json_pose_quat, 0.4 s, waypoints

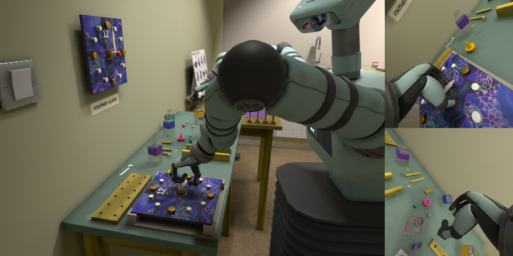R 469 -383 144, 0 0 -100, 100 0 0, 16, tips 13 19 90, 14 60 91, 5 36 62. L 481 87 34, 0 0 -100, -98 22 0, 7, tips 15 -25 91, 15 -54 92, 6 -37 62. Base. Camera 393 710 430, 10 -94 -34, -99 -10 -1
{"right": {"position": [0.469, -0.383, 0.144], "rotation": [0.000, 0.708, 0.707, 0.000], "gripper": 0.016, "thumb": [0.013, 0.019, 0.090], "index": [0.014, 0.060, 0.091], "middle": [0.005, 0.036, 0.062]}, "left": {"position": [0.481, 0.087, 0.034], "rotation": [0.000, -0.626, 0.780, -0.001], "gripper": 0.007, "thumb": [0.015, -0.025, 0.091], "index": [0.015, -0.054, 0.092], "middle": [0.006, -0.037, 0.062]}, "base": [0.000, 0.000, 0.000]}

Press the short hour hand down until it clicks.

{"right": {"position": [0.469, -0.383, 0.143], "middle": [0.005, 0.037, 0.062]}, "left": {"position": [0.484, 0.092, 0.042], "rotation": [0.000, -0.647, 0.763, 0.000], "gripper": 0.008, "index": [0.014, -0.054, 0.092]}}
